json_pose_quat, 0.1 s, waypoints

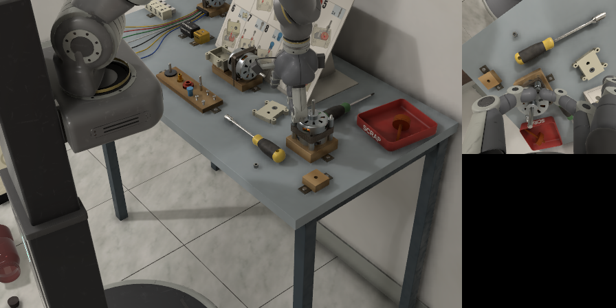R 506 -8 100, 0 0 -100, 37 93 0, 3, tips 0 -16 158, 30 120 161, 0 11 160, -30 117 163. Camera -217 -1133 1046, 34 70 -62, 88 -47 -4
{"arm": {"position": [0.506, -0.008, 0.100], "rotation": [0.001, -0.187, -0.982, 0.000], "gripper": 0.003, "thumb": [0.000, -0.016, 0.158], "index": [0.030, 0.120, 0.161], "middle": [0.000, 0.011, 0.160], "ring": [-0.030, 0.117, 0.163]}}

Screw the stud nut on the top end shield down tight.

{"arm": {"position": [0.506, -0.009, 0.100], "rotation": [0.000, -0.413, -0.911, 0.000], "gripper": 0.000, "thumb": [0.000, -0.012, 0.156], "index": [0.030, 0.116, 0.164], "middle": [0.000, 0.003, 0.156], "ring": [-0.030, 0.119, 0.162]}}
